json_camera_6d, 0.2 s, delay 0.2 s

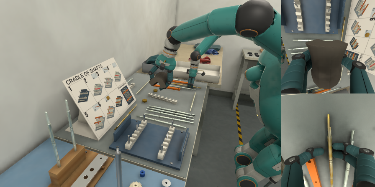R 375 -49 1386, -2 90 44, -38 40 -83, 19, tips 0 -18 129, 12 18 130, -12 18 130. L 82 -43 867, -25 82 51, -89 -41 21, 27, tips 0 23 146, 12 -21 147, -12 -20 147. Base. Camera 554, 1 -90 -43
{"right": {"position": [0.375, -0.049, 1.386], "rotation": [0.924, 0.187, -0.333, -0.381, 0.400, -0.834], "gripper": 0.019, "thumb": [0.000, -0.018, 0.129], "index": [0.012, 0.018, 0.130], "middle": [-0.012, 0.018, 0.130]}, "left": {"position": [0.082, -0.043, 0.867], "rotation": [-0.380, 0.400, -0.834, -0.889, -0.406, 0.211], "gripper": 0.027, "thumb": [0.000, 0.023, 0.146], "index": [0.012, -0.021, 0.147], "middle": [-0.012, -0.020, 0.147]}, "base": [0.000, 0.000, 0.000]}

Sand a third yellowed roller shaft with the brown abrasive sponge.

{"right": {"position": [0.377, -0.046, 1.389], "rotation": [0.924, 0.184, -0.335, -0.382, 0.402, -0.832], "gripper": 0.007, "thumb": [0.000, -0.012, 0.130], "index": [0.012, 0.011, 0.130], "middle": [-0.012, 0.011, 0.130]}, "left": {"position": [0.082, -0.043, 0.868], "rotation": [-0.380, 0.400, -0.834, -0.889, -0.406, 0.211], "gripper": 0.023, "thumb": [0.000, 0.021, 0.145], "index": [0.012, -0.019, 0.147], "middle": [-0.012, -0.018, 0.146]}, "base": [0.000, 0.000, 0.000]}
